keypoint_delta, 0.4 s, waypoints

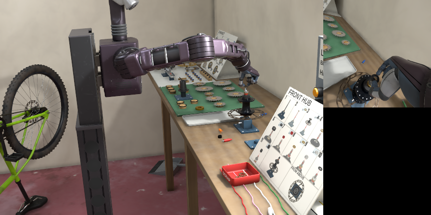R 334 479 1729, -11 98 18, 86 0 51, 9, tips 15 23 91, 15 53 92, 5 37 56, -8 35 51, -18 34 46. Base. Camera 673, -2 30 95, 100 6 0

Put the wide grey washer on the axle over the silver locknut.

R499508500510500505494500495t500503498i501496498m500500500r500500500l501500500 B500500500
